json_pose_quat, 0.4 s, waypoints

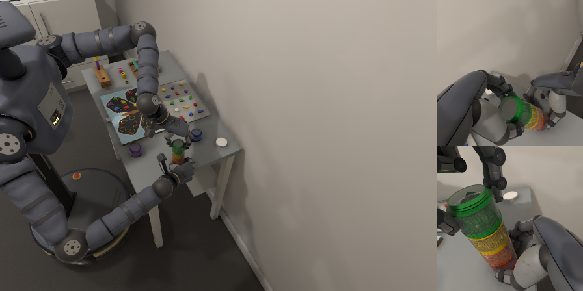R 549 -32 22, -26 72 -65, 94 33 -1, 40, tips 16 16 124, 24 73 125, 6 71 125, -10 43 56, -22 42 51. L 543 -21 132, 0 1 -100, -100 0 0, 41, tips 15 -17 124, 24 -74 125, 5 -74 125, -9 -41 58, -21 -41 53. Base. Camera 598 -685 1021, 9 60 -79, 99 0 11
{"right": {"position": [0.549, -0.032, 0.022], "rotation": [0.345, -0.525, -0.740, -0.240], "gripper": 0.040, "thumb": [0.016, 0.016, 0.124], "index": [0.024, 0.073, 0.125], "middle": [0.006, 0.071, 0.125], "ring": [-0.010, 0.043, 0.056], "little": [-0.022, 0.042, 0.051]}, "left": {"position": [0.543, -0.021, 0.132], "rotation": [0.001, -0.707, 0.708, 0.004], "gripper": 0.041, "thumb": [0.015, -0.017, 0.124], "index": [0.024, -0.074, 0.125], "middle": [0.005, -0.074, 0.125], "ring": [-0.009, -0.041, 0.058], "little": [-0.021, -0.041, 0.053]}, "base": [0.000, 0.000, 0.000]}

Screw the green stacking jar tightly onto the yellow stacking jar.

{"right": {"position": [0.551, -0.028, 0.020], "rotation": [0.385, -0.382, -0.822, -0.175], "gripper": 0.026, "thumb": [0.018, 0.059, 0.109], "index": [0.021, 0.049, 0.118], "middle": [0.006, 0.051, 0.117], "ring": [-0.011, 0.043, 0.056]}, "left": {"position": [0.545, -0.021, 0.130], "rotation": [-0.001, -0.387, 0.922, 0.002], "gripper": 0.027, "thumb": [0.019, -0.059, 0.109], "index": [0.022, -0.053, 0.119], "middle": [0.005, -0.052, 0.117], "ring": [-0.010, -0.043, 0.056], "little": [-0.021, -0.041, 0.051]}}
